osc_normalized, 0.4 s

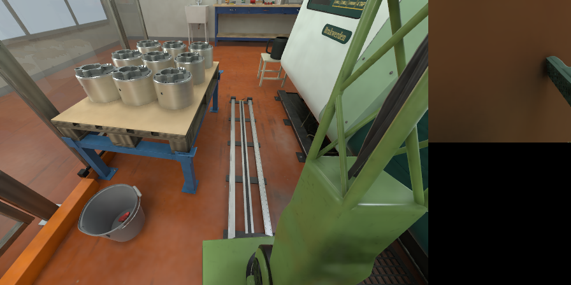R 582 44 1549, -27 35 90, -56 70 -44, 104. Base. Head -3 44. Camera 23 191 1089, 72 -4 -69, -5 -100 0

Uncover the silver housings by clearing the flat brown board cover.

[-0.001, -0.005, 0.001, 0.000, 0.000, 0.000, -1.00, -0.012, 0.006, 0.062, 0.000, 0.000]
